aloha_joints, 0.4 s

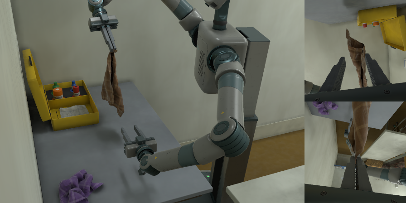R joints 138 15 -143 91 -155 -60 -102, 555 58 500, -28 77 -57, -94 -34 0, 3. L joints 67 76 -108 105 16 49 -139, 492 268 198, 26 -97 -3, 97 26 0, 50. Torso joints 763. Base. Camera 572 1495 1045, -12 -86 -49, -99 12 4
[1.175, 1.327, -1.881, 1.838, 0.281, 0.862, -2.421, 0.39, 2.408, 0.260, -2.498, 1.583, -2.706, -1.045, -1.773, 0.03, 0.763, 0.000, 0.000, 0.000]

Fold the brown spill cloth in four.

[1.185, 1.306, -1.868, 1.858, 0.289, 0.819, -2.409, 0.33, 2.407, 0.260, -2.498, 1.582, -2.707, -1.047, -1.773, 0.03, 0.763, 0.000, 0.000, 0.000]
